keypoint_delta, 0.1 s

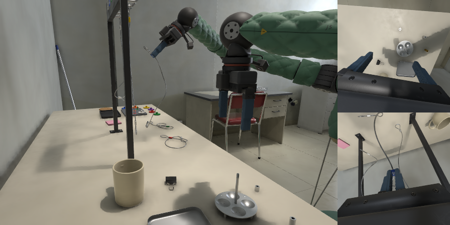R -59 -34 902, -67 70 -26, 32 -4 -95, 9. L 165 140 527, 0 100 0, 19 0 -98, 110. Camera 351, 0 23 97, 100 0 0

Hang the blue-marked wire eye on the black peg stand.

R493467536485477485480478502 L500500500499501501499500501
